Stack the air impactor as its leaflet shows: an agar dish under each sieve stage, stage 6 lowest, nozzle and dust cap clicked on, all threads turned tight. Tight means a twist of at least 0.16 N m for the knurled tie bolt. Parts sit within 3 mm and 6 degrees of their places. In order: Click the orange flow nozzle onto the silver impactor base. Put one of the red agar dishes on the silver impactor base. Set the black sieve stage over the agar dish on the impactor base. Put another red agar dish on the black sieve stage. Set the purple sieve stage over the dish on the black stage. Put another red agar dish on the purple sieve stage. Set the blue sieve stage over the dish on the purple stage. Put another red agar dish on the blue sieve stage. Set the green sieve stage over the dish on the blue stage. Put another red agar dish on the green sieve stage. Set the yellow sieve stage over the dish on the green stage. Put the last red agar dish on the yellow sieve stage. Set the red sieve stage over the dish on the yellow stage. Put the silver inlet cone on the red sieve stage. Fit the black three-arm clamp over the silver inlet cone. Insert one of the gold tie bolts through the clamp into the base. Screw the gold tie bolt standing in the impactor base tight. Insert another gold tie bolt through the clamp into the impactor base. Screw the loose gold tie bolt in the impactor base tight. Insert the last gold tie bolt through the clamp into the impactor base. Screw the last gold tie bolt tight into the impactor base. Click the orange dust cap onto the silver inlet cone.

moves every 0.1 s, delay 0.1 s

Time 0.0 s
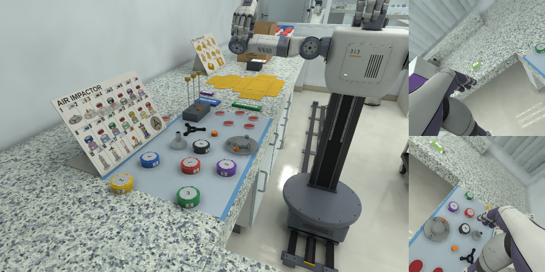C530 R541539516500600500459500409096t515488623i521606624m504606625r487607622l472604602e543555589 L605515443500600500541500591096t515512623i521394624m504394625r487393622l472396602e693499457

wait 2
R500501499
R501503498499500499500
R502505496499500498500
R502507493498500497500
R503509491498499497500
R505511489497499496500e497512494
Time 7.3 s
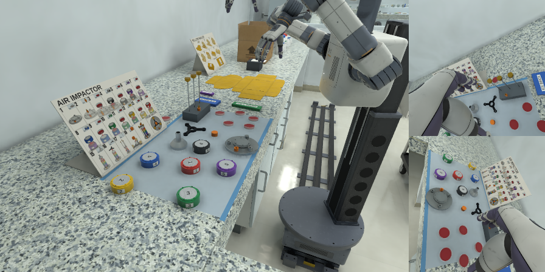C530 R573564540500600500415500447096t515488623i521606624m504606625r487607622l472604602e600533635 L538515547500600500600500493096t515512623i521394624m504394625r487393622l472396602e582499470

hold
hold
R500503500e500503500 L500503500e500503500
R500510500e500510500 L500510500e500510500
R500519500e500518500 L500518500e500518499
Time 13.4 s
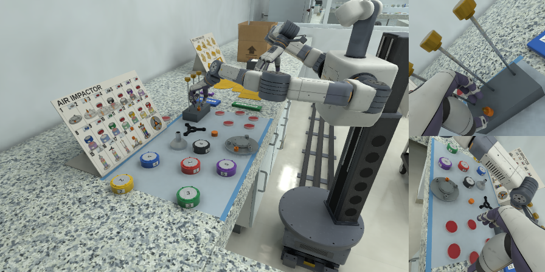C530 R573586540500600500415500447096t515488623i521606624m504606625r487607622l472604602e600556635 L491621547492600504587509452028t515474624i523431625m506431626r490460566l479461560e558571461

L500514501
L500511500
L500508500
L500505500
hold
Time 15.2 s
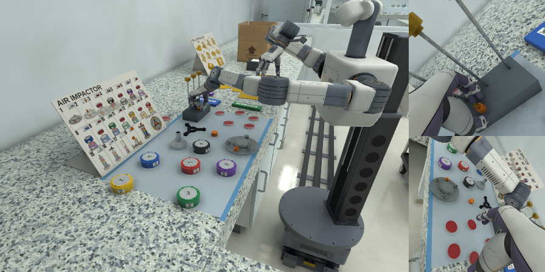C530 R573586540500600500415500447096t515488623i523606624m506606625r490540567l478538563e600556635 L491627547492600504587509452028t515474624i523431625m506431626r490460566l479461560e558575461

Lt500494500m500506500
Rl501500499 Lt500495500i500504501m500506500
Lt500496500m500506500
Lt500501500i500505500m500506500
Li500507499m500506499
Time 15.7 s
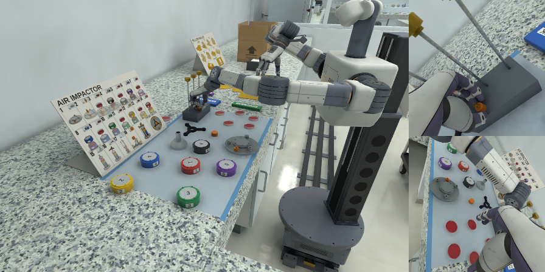C530 R573586540500600500415500447096t515488623i523606624m506606625r490540566l479539560e600556635 L491627547492600504587509452014t515468625i523437626m506441626r490460566l479461560e558574461

Li500507499m500506499
Li500505500m500501500
Lt500495499i500501500m500501499
Lt501486496i499503498m500504497r500500498l500500498
Lt502482494i499506497m500507496r500500497l501500497
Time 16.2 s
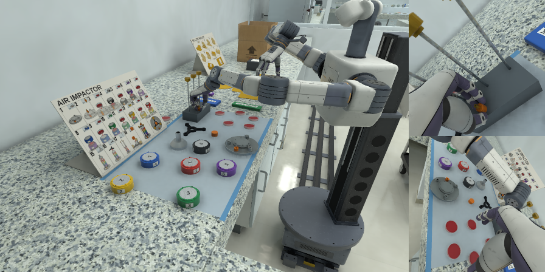C530 R573586540500600500415500447096t515488623i523606624m506606625r490540566l479539560e600556635 L491627547492600504587509452010t515470625i524444626m506445626r490460566l479461560e558574461

L500497500r500500497
L500489500r500500497l501499497
L504481497500501500500t501485495i498507497m499507497r500500497
L512477490501502500500i498508497r500500497l500500498e502484481
L521479480501503500500r500500497l500500498e503482469
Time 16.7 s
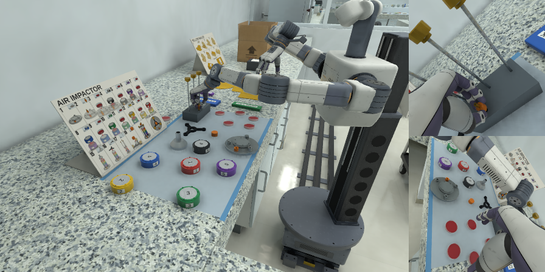C530 R573586540500600500415500447096t515488623i523606624m506606625r490540566l479539560e600556635 L492623547492600504587509451007t516466624i524443625m507446625r490460562l479460556e558573460

L529484470500504500500t501483495i498509497m499508497l500500498
L533490464500505499500t501481494i498510497m499508496r500499497l500499498
L533493460500505499500t502480493i497511496m500509496l500499498
L531496458500505499500l500499498
L530498456500505499500t501481493i497512495r500499499e519497450
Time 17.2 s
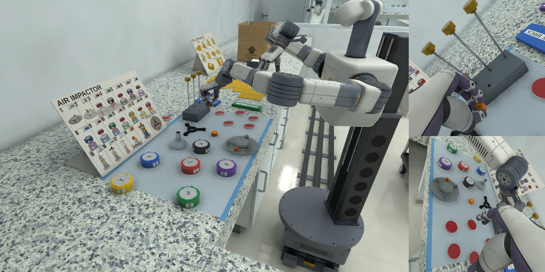C530 R573586540500600499415500447096t515488623i523606624m506606625r490540566l479539560e600556635 L506616531492600505583509445006t516465624i524443626m505447625r490459558l478459553e561566438

L529500454500506499500l500499499e523498450
L527502453499506499500e526501451
L524503453499506500500r499499499e528505454
L521504452500505499500e532507454
L520505450500505499500e535508457
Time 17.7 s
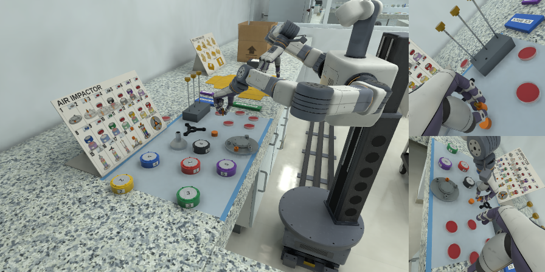C530 R573586540500600499415500447096t515488623i523606624m506606625r490540566l479539560e600556635 L520615507493600505577509437006t517466624i524443626m507448625r490458556l478458551e573567412

L518506450500505499500e537509460
L515507451500506500500
L513509450500506500500
L510511453500505499500
L507512459500505499500
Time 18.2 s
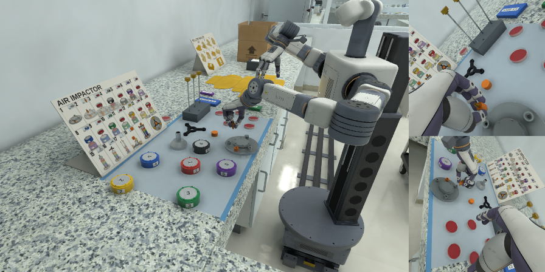C530 R573586540500600499415500447096t515488623i523606624m506606625r490540566l479539560e600556635 L528619480493600506571509430006t517466624i524443625m507448625r490458556l478458551e592572390

L503513467499505499500t499481493r500499500
L502514477499504500500
L500511487500503500500
L500506494
hold
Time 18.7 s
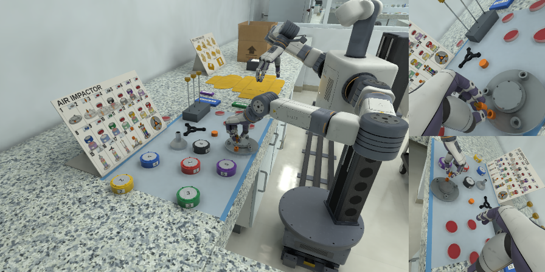C530 R573586540500600500415500447096t515488623i523606624m506606625r490540566l479539560e600556635 L530625465494600507565509425006t516466624i524443625m507448625r490457556l478458551e603577383

hold
L499505501
L498510500
L499512500
L500509500t498481493m499508496
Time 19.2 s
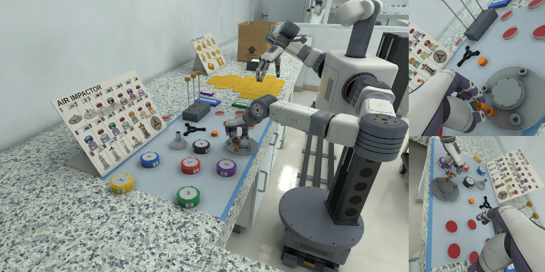C530 R573586540500600500415500447096t515488623i523606624m506606625r490540566l479539560e600556635 L529628465494600507565509424006t516466624i524443625m507448625r490457556l478458551e603577383

L500506500
L500504500
L500504501
hold
L500503500
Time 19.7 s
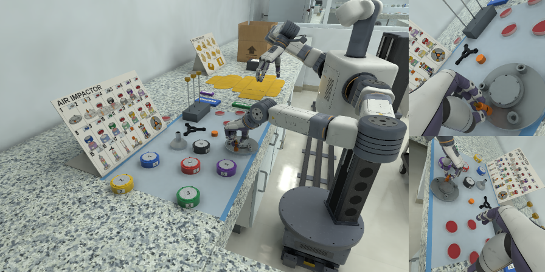C530 R574586540500600500415500447096t515488623i523606624m506606625r490540566l479539560e600556635 L529630465494600507565509424006t515466624i524443625m506447625r490457556l478458551e603578383

L500503500
hold
hold
L500507500
L500511500e499499501
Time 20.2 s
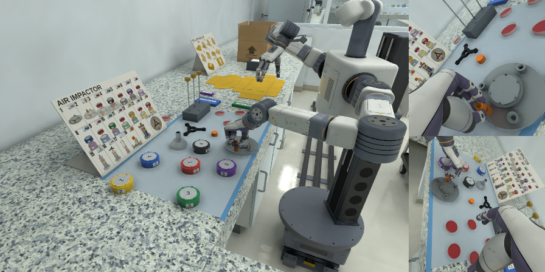C530 R574586540500600500415500447096t515488623i523606624m506606625r490540566l479539560e600556635 L529631465494600507565509424006t515466624i524443625m506447625r490457556l478458551e603578383

L500513500
L500513500
L500511500
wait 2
L500506500
L500502500
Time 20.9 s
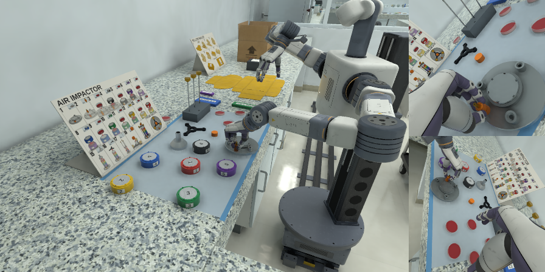C530 R574586540500600500415499447096t515488623i523606624m506606625r490540566l479539560e600556635 L529632465493600507565510424006t515466624i523444625m506448625r490457556l478458551e603578383

L500499500
L500496500
L500496500
hold
hold
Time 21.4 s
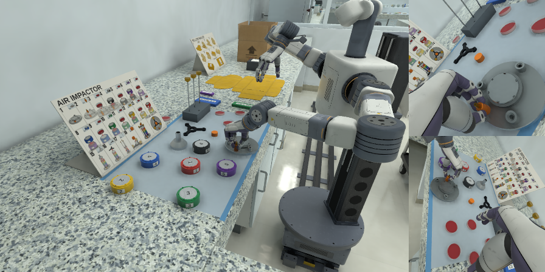C530 R573586540500600500415500447096t515488623i523606624m506606625r490540566l479539560e600556635 L529632465495600507565508424006t515466624i523443625m506447625r490457556l478458551e603578383

Rt500511501i500485501m500488500 L500496500t499490497i499506498m500504498
R500499500 Lt500499500i500501500m500501500
R500498500t500514501i501488500m500488500 L500495500t500502500i500498500m500498500
R500499500500499500500t500511500m500489500 L500494500t500504500i500496500m500496500
R498507498500496500500t500505500i500495500m500495500 L501491500t500509499i500490499m500484499r500501502l500501501
R494515494500492500500t500505500m500495500 L500486500t500521499i500478499m500478499r500500504l501502505
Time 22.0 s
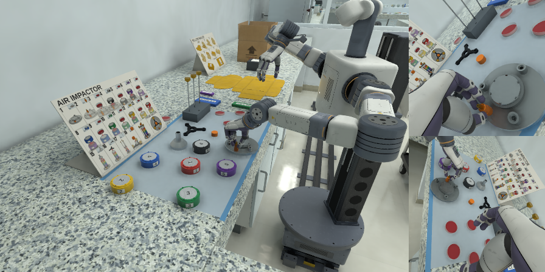C530 R573586540500600500416500446069t515505624i524589625m506589625r490540566l479539560e600556635 L529630465494600507565509424013t515470624i524440625m506444625r490457556l478458551e603577383

R489522491500487500500t500505500 L495483499499498499500t500530500i499472500m500468500r500502506l500501503
R486527488500483500500t501515499i500493500m500493499r500500498l500500498 L489482497499497499500i500474500m500473500r500501503l501502504
R483533486500481500500t500504500i500497500m500498500r499500500l500499500 L481483495499495499500i500485500r500500502l501502503
R481538483500481500500t500496500i500501500m501501500r500500501 L476484492499494498500r500500502
R479541482499481500500i500504500r500500501l500500501 L472485491498493498500m500498500l500500502
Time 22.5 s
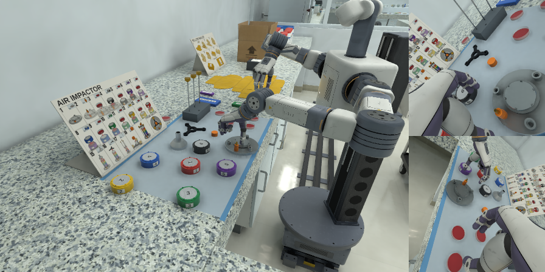C530 R566600534500600500434500425053t515514624i524582625m506584625r490540565l479539559e595565634 L523621463495600505569507428080t515501624i524406625m506406625r490458562l479461557e601575384

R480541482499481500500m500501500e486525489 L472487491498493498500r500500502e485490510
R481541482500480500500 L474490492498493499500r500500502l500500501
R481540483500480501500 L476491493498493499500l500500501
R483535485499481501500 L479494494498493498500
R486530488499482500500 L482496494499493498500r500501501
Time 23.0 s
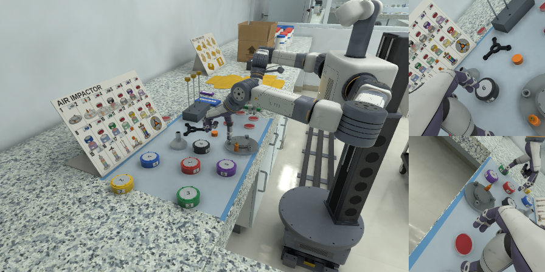C530 R556622525500600500464500407063t515508624i524586625m506586625r490540566l479539560e587579627 L510615459498600502578502437081t515501624i524405625m506405625r490459565l478461559e593571390

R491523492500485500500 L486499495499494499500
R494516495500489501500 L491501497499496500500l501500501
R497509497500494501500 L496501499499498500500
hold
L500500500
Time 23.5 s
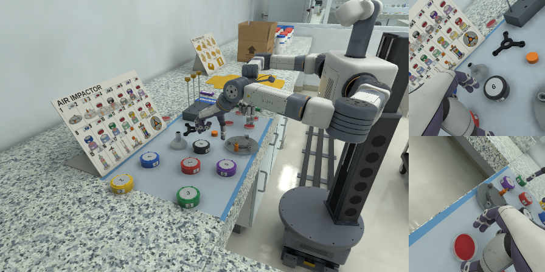C530 R552631522500600500484500401063t515508624i524586625m506586625r490540566l479539560e583587622 L504614457500600500582500443081t515501624i524405625m506405625r490460566l479461560e589570393

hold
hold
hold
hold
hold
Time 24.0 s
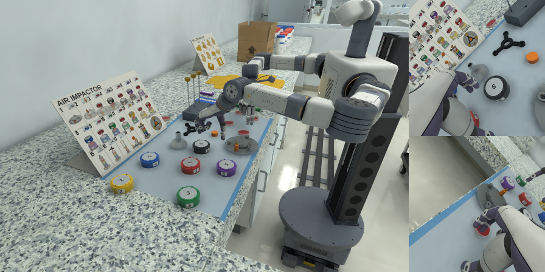C530 R552631522500600500484500401063t515508624i524586625m506586625r490540566l479539560e583587622 L504615457500600500582500443081t515501624i524405625m506405625r490460566l479461560e589570393

R498499496500497500500
R496499491500495500500
R494499487500492499500
R493500486500490500500
R493501487500491500500
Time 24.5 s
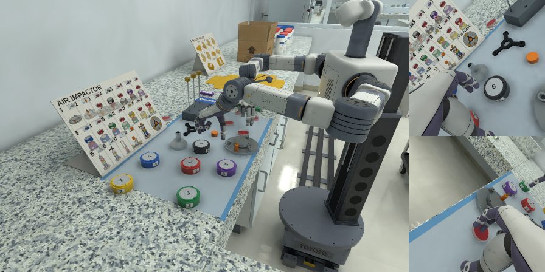C530 R550630518500600500493500400063t515508624i524586625m506586625r490540566l479539560e581588618 L504615457500600500582500443081t515501624i524405625m506405625r490460566l479461560e589570393

R495501490500493500500e492499486
R498501495500496500500
hold
R500500500
hold
hold
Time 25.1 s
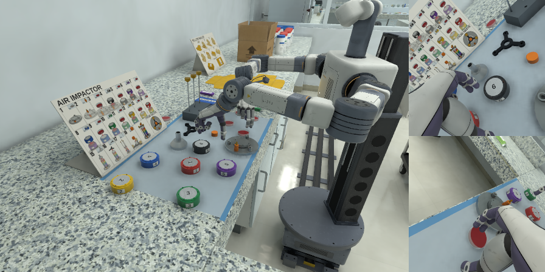C530 R548631515500600500501500400063t515508624i524586625m506586625r490540566l479539560e577588613 L504614457500600500582500443081t515501624i524405625m506405625r490460566l479461560e589570393

R499500497500496500500
R497500494500492500500
R495499492500488500500
R494499490500484500500
R494499488500482500500
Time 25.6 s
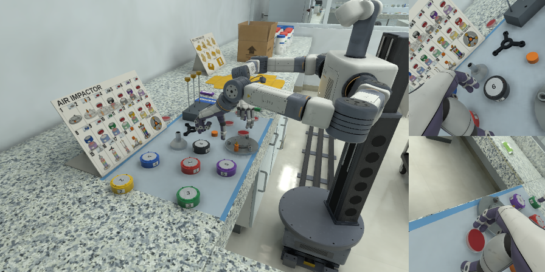C530 R546631512500600500515500401063t515508624i524586625m506586625r490540566l479539560e575589609 L504614457500600500582500443081t515501624i524405625m506405625r490460566l479461560e589570393

R494500487500482500500
R494500488500483500500
R494500489500483500500
R495501492500486500500
R497502494500490500500e496497486
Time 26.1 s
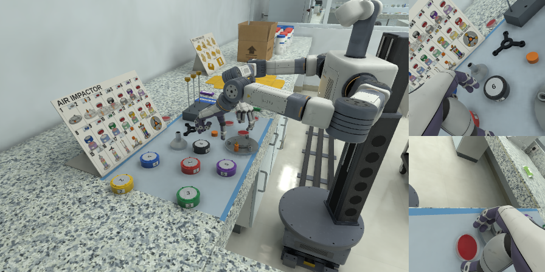C530 R543631506500600500545500411063t515508624i524586625m506586625r490540566l479539560e570591596 L504615457500600500582500443081t515501624i524405625m506405625r490460566l479461560e589570393

R499501497500495500500e498498493
Re499499497
R500500500
hold
R499501500
R499507500
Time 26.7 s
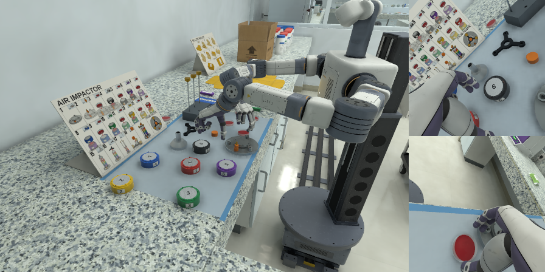C530 R543631505500600500551500414063t515508624i524586625m506586625r490540566l479539560e569591592 L504614457500600500582500443081t515501624i524405625m506405625r490460566l479461560e589570393

R499514500
R500515500
R500513500
R500509501
R500506501
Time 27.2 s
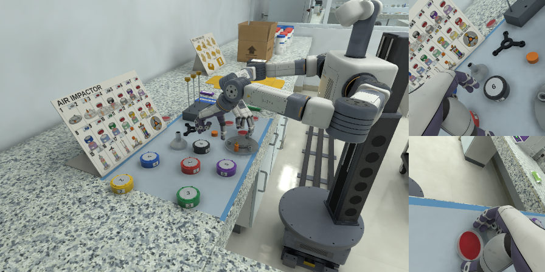C530 R542637505500600500551500414063t515508624i524586625m506586625r490540566l479539560e570594592 L504615457500600500582500443081t515501624i524405625m506405625r490460566l479461560e589570393

R500503500
hold
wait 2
Rt500506500i500490500m500490500
hold
Ri500495500m500495500
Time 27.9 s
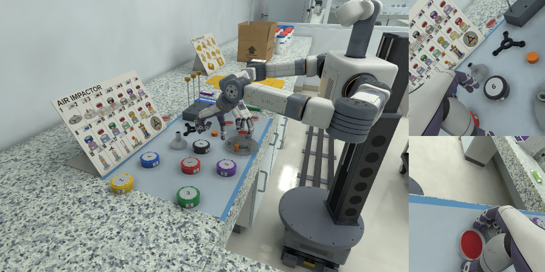C530 R542638505500600500551500414060t515509624i524583625m506583625r490540566l479539560e570595592 L504614457500600500582500443081t515501624i524405625m506405625r490460566l479461560e589570393

Rt499500500
Rt500507499i500497499m500498499r500500499l500500499
Rt501513499i500493499m500493499r500500497l501500497
Rt501518498i499491499m500491498
Rr500500497l501501497
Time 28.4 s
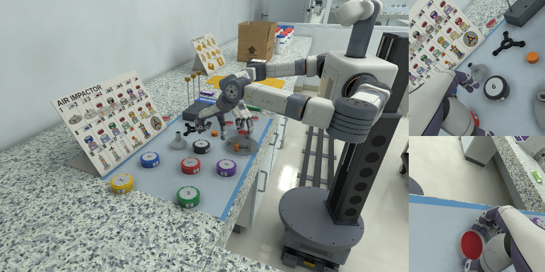C530 R542638505500600500551500414049t515513624i524577625m506577625r490540565l479539558e570595592 L504614457500600500582500443081t515501624i524405625m506405625r490460566l479461560e589570393

R500496500t501518498i499490499m500490498r500500497l501500497 L499501501500502500500
R500489500r500500497l500500498 L497503504500506500500
R500483498500502500500r500500497l500500498 L495505506500511500500
R499479494500504500500t501519497r500500497l500500498e498486499 L494507508500516500500
R497478487500507500500 L493509510500519500500
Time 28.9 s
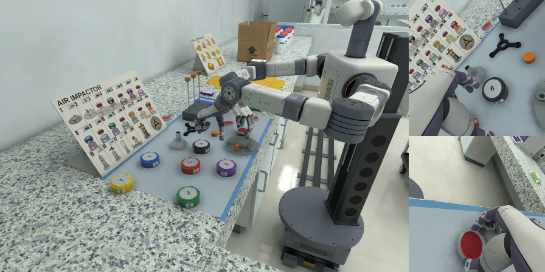C530 R542634505500600500550500413048t515513625i524576625m506576625r490540560l479539554e569593592 L503616459500600500577500437081t515501624i524405625m506405625r490460566l479461560e587571394

R496479479500508500500r500501498l500501498 L492510512500520500500
R495482472500509500500 L490512513500520500500e483506516
R494486467500509500500 L489514514500519500500
R493491466500509500500r499501499l500501499 L489513514500519500500
R494495467500509500500 L490513514500520500500
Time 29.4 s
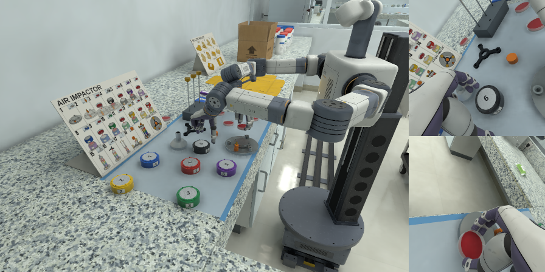C530 R540624493501600500537500407047t515514624i524576625m506576625r490541557l479541552e567586584 L499621465500600500551500414081t515501624i524405625m506405625r490460566l479461560e579575402

R495498472500509501500e498492479 L492511512500520500500
R496500476500509501500t502519497r500502499e499494483 L493510510500520500500
R497502481500508500500e500498487 L495508507500517500500
R498505487499506500500e500500493 L496507506500513500500
R498504492499504501500 L498506503500508500500
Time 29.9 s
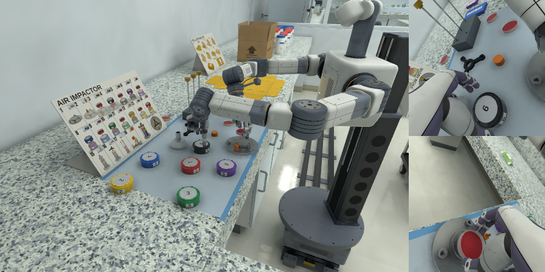C530 R537623479501600501522500402047t516514625i524576625m506576625r490543556l478541551e566584573 L495627471500600500518500402081t515501624i524405625m506405625r490460566l479461560e570580414

L499503501500504500500
L500500500
hold
R500501500
hold
